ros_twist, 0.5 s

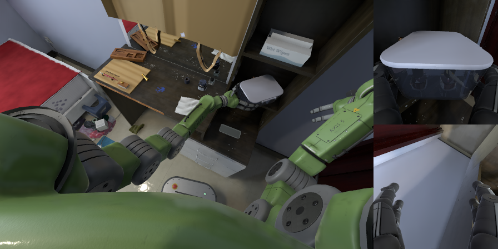R 512 -505 294, 39 -39 -84, -11 88 -46, 126, tips 18 -74 147, 18 74 147, -18 74 147, -18 -74 147. L 659 -210 138, 53 -84 -14, -85 -53 -1, 126, tips 18 80 142, 18 -78 143, -18 -75 145, -18 77 145. Base. Camera 95 12 779, 44 10 -89, 22 -98 0

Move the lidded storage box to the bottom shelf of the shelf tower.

right_twist: {linear: {x: 0.001, y: 0.000, z: 0.000}, angular: {x: 0.00, y: 0.00, z: 0.00}}
right_gripper: {position: 0.126}
right_thumb: {thumb_x: 0.000, thumb_y: 0.000, thumb_z: 0.000}
right_index: {index_x: 0.000, index_y: 0.000, index_z: 0.000}
right_middle: {middle_x: 0.000, middle_y: 0.000, middle_z: 0.000}
right_ring: {ring_x: 0.000, ring_y: 0.000, ring_z: 0.000}
left_twist: {linear: {x: 0.000, y: 0.000, z: 0.000}, angular: {x: 0.00, y: 0.00, z: 0.00}}
left_gripper: {position: 0.126}
left_thumb: {thumb_x: 0.000, thumb_y: 0.041, thumb_z: -0.015}
left_index: {index_x: 0.000, index_y: -0.066, index_z: -0.022}
left_middle: {middle_x: 0.000, middle_y: -0.075, middle_z: -0.017}
left_ring: {ring_x: 0.000, ring_y: 0.074, ring_z: -0.019}
cmd_vel: {linear: {x: 0.000, y: 0.000}, angular: {z: 0.000}}
